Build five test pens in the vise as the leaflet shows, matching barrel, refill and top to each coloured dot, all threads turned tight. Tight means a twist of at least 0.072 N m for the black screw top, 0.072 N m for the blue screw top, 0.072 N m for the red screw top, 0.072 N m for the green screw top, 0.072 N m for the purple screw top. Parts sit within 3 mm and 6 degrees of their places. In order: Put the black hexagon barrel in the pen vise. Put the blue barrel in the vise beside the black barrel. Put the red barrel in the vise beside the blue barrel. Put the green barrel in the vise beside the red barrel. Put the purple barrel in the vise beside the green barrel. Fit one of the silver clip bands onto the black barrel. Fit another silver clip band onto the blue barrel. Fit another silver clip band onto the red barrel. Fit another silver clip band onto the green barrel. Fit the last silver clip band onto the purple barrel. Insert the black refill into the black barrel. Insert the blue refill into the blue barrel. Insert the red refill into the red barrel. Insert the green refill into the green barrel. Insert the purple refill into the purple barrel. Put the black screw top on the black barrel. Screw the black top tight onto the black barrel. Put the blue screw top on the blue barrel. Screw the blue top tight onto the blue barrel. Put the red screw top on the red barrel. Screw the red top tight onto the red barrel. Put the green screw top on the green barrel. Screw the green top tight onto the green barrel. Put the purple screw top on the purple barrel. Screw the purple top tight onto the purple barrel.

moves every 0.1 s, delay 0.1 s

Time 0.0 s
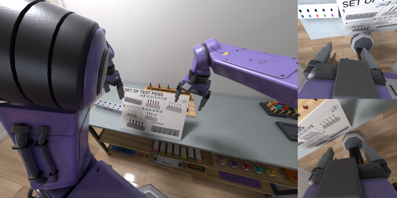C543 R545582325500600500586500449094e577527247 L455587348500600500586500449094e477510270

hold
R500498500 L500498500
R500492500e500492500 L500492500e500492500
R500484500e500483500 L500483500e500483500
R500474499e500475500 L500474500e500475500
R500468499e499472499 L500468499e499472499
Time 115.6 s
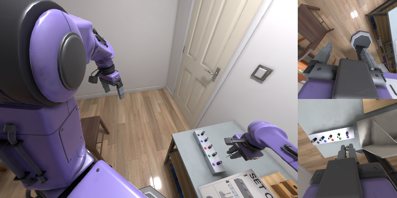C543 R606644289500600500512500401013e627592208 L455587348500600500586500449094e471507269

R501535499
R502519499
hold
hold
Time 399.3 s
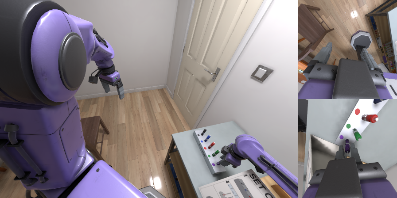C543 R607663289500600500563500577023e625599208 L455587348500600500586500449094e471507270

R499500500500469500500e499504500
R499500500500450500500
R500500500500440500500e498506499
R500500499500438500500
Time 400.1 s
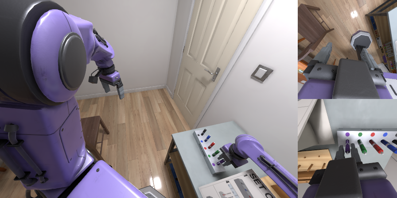C543 R606663289500600500453500588023e624601207 L455587348500600500586500449094e471507269

R500500500500467500500
hold
R500500500
hold
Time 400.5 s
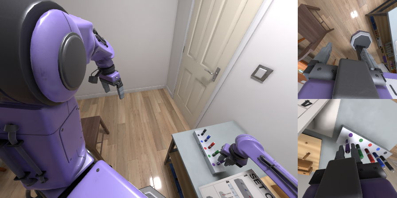C543 R606663289500600500429500571023e624602207 L455587348500600500586500449094e471507269

hold
R500500500500500500477
hold
hold
hold
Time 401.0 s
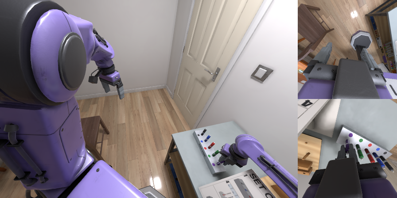C543 R607663289500600500429500571013e624602207 L455587348500600500586500449094e471507269

R500500500500511500500
R500500500500529500500e500500500
R500500500500545500500
R500500500500551500500
R500500500500549500500e501497500
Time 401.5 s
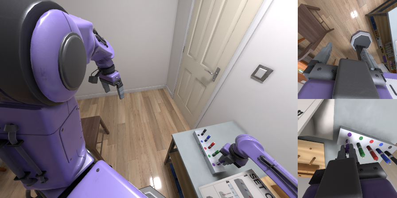C543 R606663289500600500456500590014e624601207 L455587348500600500586500449094e471507269

R500500499500543500500
R500500499500538500500
R500500499500534500500
R500500499500531500500e500500501
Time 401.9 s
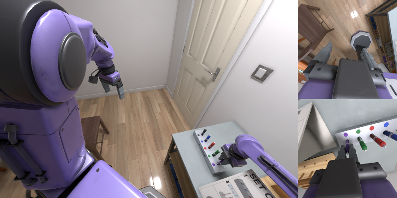C543 R606663289500600500504500600014e625600207 L455587348500600500586500449094e471507269

R501500499500528500500
R501500499499526500500
R501500499499525500500
R500500499499524500500
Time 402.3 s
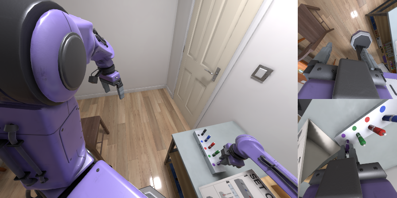C543 R606663289500600500535500593014e625600207 L455587348500600500586500449094e471507269

R500500499500524500500
R500500499500524500500e500500500
R500500499500525500500
R500500500500520500500
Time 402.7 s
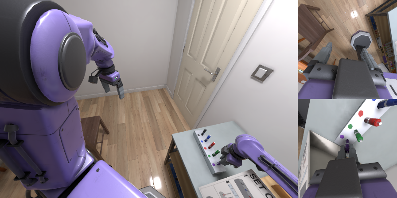C543 R607663289500600500560500580014e625599207 L455587348500600500586500449094e471507269

R499499500500513500500
hold
hold
hold
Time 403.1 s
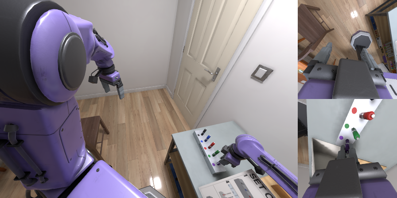C543 R606663289500600500571500570014e625599208 L455587348500600500586500449094e471507269

hold
hold
R500499500500500500510
hold
hold
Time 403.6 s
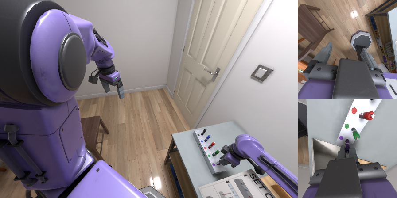C543 R606663289500600500571500570024e625599208 L455587348500600500586500449094e471507269

hold
R500501500500496500500
R500501500500478500500e499503499
R500500499500457500500
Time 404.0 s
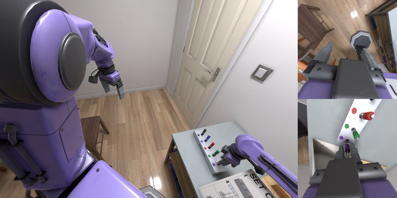C543 R607663289500600500570500572024e625599208 L455587348500600500586500449094e471507269

R500500499500440500500e498506499
R500500499500434500500
R500500500500432500500e498507499
R500500500500432500500
